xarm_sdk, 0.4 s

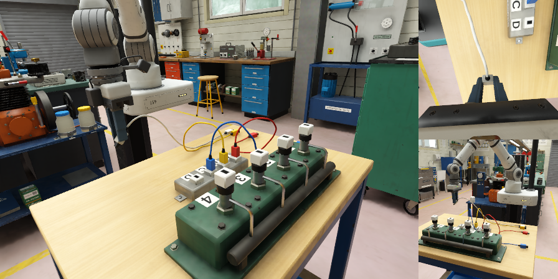R 488 -346 163, 0 2 -100, 100 -4 0, 20. Base. Camera 1015 -579 357, -65 66 -38, 72 69 -5
arm.set_servo_cartesian([488.4, -346.1, 163.0, -179.9, -1.1, 87.5])
arm.set_gripper_position(153)
base.move(0.0, 0.0, 0.0)

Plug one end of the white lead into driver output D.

arm.set_servo_cartesian([540.1, -305.1, 156.6, -179.8, -19.4, 87.9])
arm.set_gripper_position(0)
base.move(0.0, -0.1, 0.0)
